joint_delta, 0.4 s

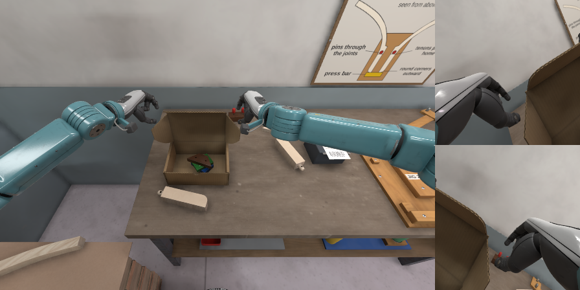R joints 78 35 -90 96 9 -44 93, 633 -73 989, 43 32 -84, 88 7 47, 20, tips 16 22 125, 15 72 125, 7 43 74. L joints 49 46 -46 96 35 -35 43, 635 211 990, 42 -33 -85, -88 9 -47, 21, tips 15 -22 125, 15 -72 125, 7 -43 74. Torso joints 330. Base. Head 0 48. Camera 139 0 1384, 67 0 -74, 0 -100 0

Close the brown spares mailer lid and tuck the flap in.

R542479454457564559407499t500500500i500500500m500500500 L562501427460589521377499t500500500i500500500m500500500 B500500500
